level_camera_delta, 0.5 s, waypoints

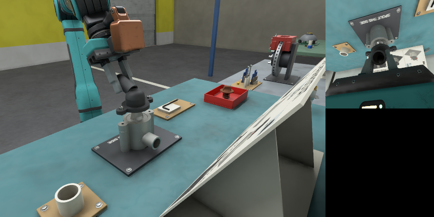R -97 164 490, 37 87 -33, 66 0 75, 31. Camera 1165, 0 42 91, 100 0 0

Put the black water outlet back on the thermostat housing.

R500516500500500500490
